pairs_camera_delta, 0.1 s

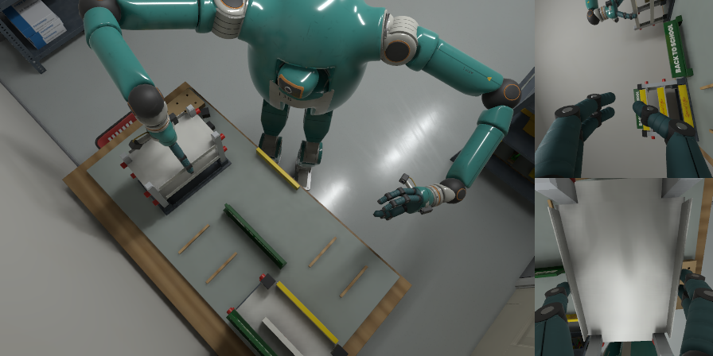R -259 -79 978, -2 35 94, -66 -71 25, 126, tips 0 -81 142, 12 80 143, -12 80 143. L 297 79 927, -92 18 -33, -16 62 77, 24, tips 0 21 146, 12 -20 147, -12 -20 147. Base. Camera 1092, 1 -34 -94

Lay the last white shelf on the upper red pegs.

R: position x=+0 y=-3 z=-4 thumb thumb_x=+0 thumb_y=-6 thumb_z=-3 index index_x=+0 index_y=+5 index_z=-3 middle middle_x=+0 middle_y=+6 middle_z=-3 | L: position x=+0 y=+0 z=+0 thumb thumb_x=+0 thumb_y=+0 thumb_z=+0 index index_x=+0 index_y=+0 index_z=+0 middle middle_x=+0 middle_y=+0 middle_z=+0
